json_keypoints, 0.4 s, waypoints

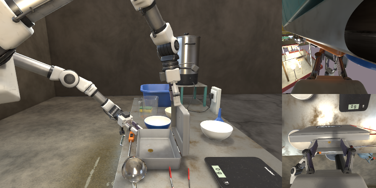R 612 -428 1135, 11 -11 -99, -71 -70 0, 70. L 587 -220 943, -3 -97 -24, 100 -3 0, 22. Camera 68 -791 1308, 68 70 -22, 72 -69 -2
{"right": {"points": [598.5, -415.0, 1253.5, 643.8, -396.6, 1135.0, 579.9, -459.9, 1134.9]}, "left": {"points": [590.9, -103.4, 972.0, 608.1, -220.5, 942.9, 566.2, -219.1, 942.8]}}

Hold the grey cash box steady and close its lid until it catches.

{"right": {"points": [539.8, -353.7, 1229.5, 578.9, -339.1, 1110.9, 525.4, -392.4, 1110.7]}, "left": {"points": [591.1, -103.2, 972.0, 608.3, -220.2, 942.7, 566.5, -218.8, 942.6]}}
